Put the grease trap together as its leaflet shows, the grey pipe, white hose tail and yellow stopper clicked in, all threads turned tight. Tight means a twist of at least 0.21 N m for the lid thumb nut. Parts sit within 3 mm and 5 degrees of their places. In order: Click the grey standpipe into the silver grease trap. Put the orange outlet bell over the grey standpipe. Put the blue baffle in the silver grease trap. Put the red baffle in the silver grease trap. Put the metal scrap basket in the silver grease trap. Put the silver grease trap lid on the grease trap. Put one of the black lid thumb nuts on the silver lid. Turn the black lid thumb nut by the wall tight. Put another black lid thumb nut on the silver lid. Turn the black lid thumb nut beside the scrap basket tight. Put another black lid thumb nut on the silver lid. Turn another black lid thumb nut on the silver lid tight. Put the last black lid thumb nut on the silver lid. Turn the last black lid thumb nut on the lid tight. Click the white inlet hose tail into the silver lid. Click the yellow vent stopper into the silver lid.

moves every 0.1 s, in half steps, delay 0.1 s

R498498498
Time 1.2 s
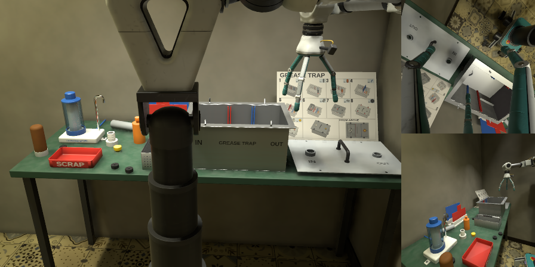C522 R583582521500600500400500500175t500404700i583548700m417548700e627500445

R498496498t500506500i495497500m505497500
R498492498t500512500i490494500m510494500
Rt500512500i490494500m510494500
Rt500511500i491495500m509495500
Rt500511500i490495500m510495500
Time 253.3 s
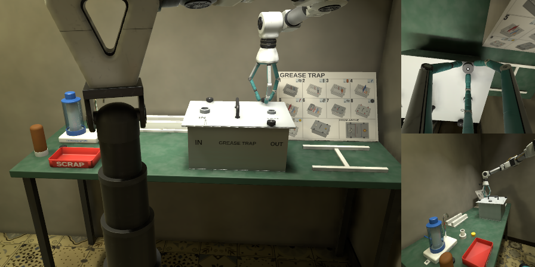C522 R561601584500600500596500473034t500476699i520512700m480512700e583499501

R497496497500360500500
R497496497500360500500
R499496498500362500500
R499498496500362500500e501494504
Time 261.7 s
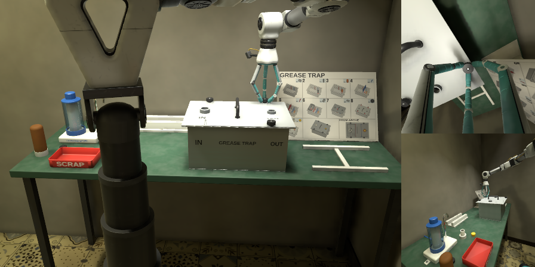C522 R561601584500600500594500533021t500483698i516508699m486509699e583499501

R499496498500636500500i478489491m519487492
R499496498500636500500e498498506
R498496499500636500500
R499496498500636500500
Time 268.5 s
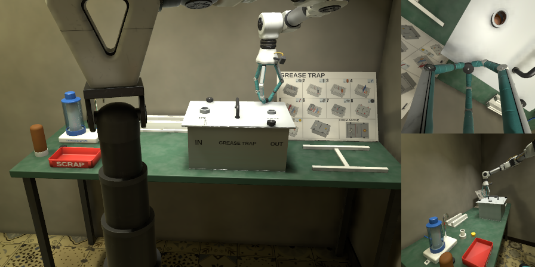C522 R561602584500600500400500497020t500484698i516506699m487510698e583499501

R497494497501514498500t501541480i440479462m544460467
R497494497500514500500t501541480
R497494497500512500500t501541480m544459467
R497494497500510500500t501541480i439479462
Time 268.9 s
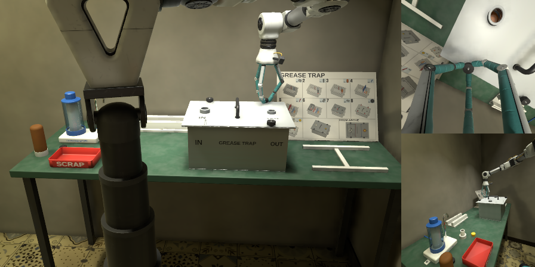C522 R561602584500600500400500504020t500484698i516506699m487510698e583499502

Rt501541480
Rt501541480
Rt501541480
Rt501541480m543459467
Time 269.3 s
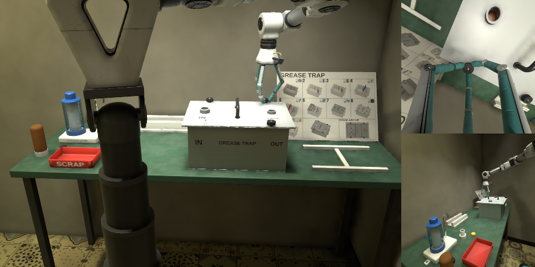C522 R561602584500600500400500507020t500484698i516506699m487510698e583499502

Rt501541480i439480462
R497494497502506501500t502541480
R497494497502510501500t502541480
R497494497500514500500t502541480
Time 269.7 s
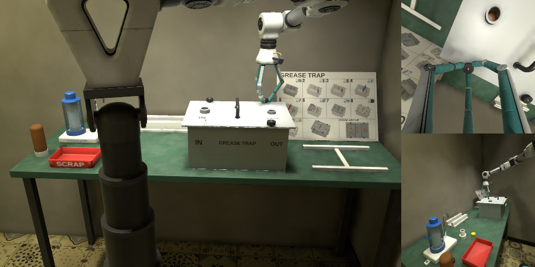C522 R561602584500600500400500508020t500484698i515506699m487509698e583499502

R497494497501516498500t502541480m543459467
R497494497501516498500t502541481m543458467
R499494498502516499500t502541480
Rt502541480i441481463m545457466
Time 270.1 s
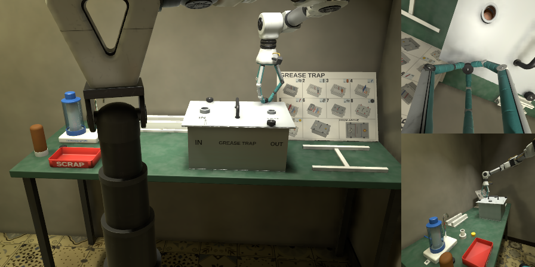C522 R561602583500600500401500515020t500484698i514506699m485510699e583499501

Rt502541480i441482463
R498494501500504500500t502541480
Rt502541480m544456465
Rt502541480i440483463
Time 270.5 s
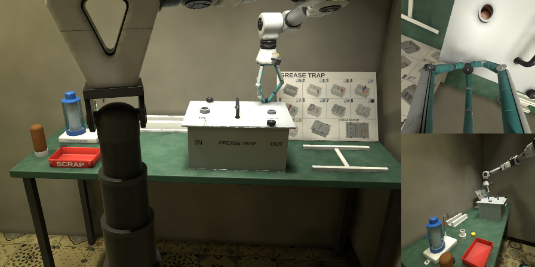C522 R561602583500600500402500519020t500484698i514505699m485511699e583499501

Rt502541480m544455465
R498494501500506500500t502541480
R498494501500512500500t502541480
R498494501500514500500t502541480i440484463
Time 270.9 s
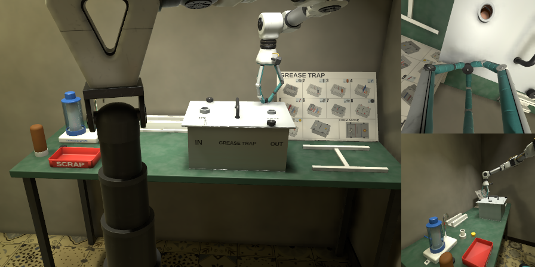C522 R561602583500600500402500520020t500484698i514505699m485510699e583499501

R498494499500514500500t502541481m544454465
R500494500502512499500t502541481
Rt502541480i440485463
Rt502541480m543453464
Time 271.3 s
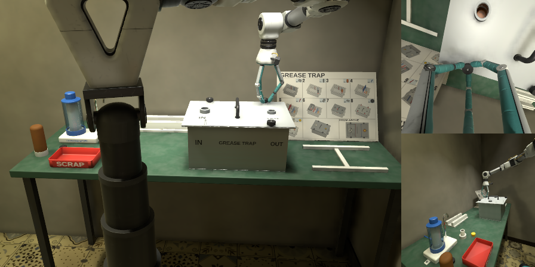C522 R561602583500600500403500526020t500484698i514505699m485511699e583499501

R499494502500502500500t502541480
Rt502541480i439486463
Rt502541480m543452464
Rt502541480
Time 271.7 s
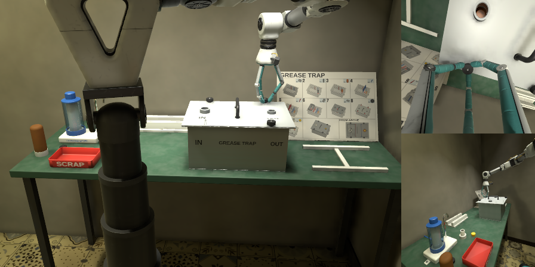C522 R561602583500600500404500526020t500484698i514505699m485510699e583499501

Rt501531487i452483474m540464474
Rt500511496i483496494m513487494
R499494502500504500500t500499500i500501500m499500500
Rt500499500i500502500m498500500
